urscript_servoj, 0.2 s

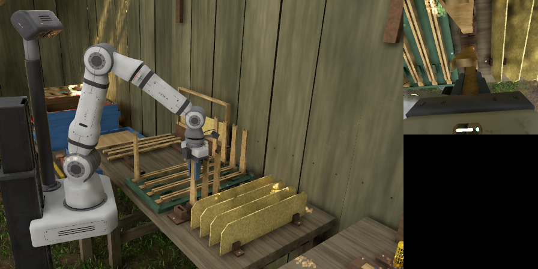R joints 24 9 117 0 54 -40, 447 -169 168, 0 0 -100, 28 -96 0, 26. Torso joints 400. Base. Camera 65 -1247 748, 33 88 -34, 94 -34 3
servoj([0.4148, 0.1621, 2.0412, 0.0060, 0.9374, -0.7000])
rq_move(194)
set_torso([0.400])
set_base([0.000, 0.000, 0.0000])

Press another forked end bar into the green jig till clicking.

servoj([0.4117, 0.1207, 2.0021, 0.0046, 1.0165, -0.6957])
rq_move(255)
set_base([0.000, 0.000, 0.0001])
